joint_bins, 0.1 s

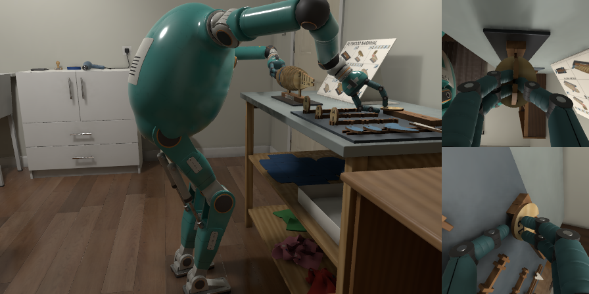R joints 65 96 -65 123 31 -77 113, 499 -498 836, 51 -56 -65, 44 -48 76, 16, tips 0 -17 145, 12 16 147, -12 16 147. L joints 70 65 -41 79 -44 80 6, 518 166 905, -21 -86 -46, 97 -24 1, 0, tips 0 8 145, 12 -9 146, -12 -9 146. Torso joints 404. Base. Camera -480 -1473 1017, 37 90 -24, 92 -38 -1

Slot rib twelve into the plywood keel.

128 128 128 127 128 129 127 32 128 128 128 128 128 128 128 128 128 128 128 128 128 128 128 128 0 128 128 128 128 128 128 128 128 128 128 128 128 128
